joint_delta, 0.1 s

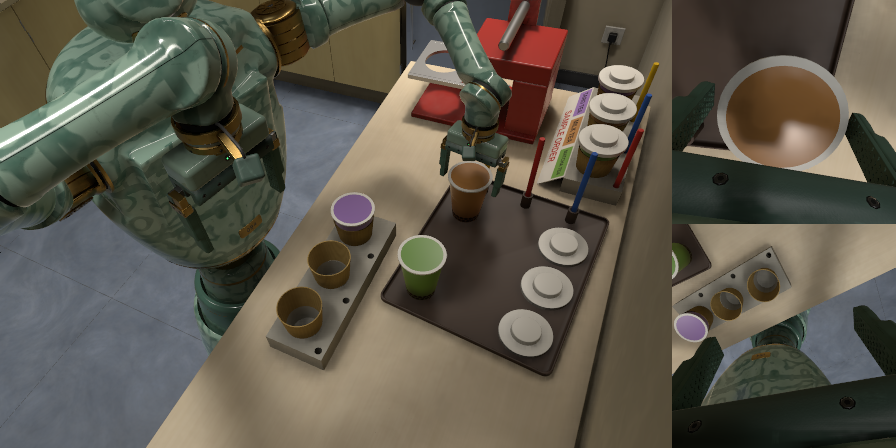R joints 139 32 -94 99 -97 127 -155, 391 -126 470, 0 0 -100, 0 -100 0, 110. L joints 106 73 -118 107 -111 79 -75, 422 387 114, 0 -10 -100, -100 -10 1, 110. Torso joints 337. Base. Camera 794 -328 936, -49 42 -77, 74 66 -11

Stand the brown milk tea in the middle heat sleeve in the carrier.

L501500500501500501501477 B500500500
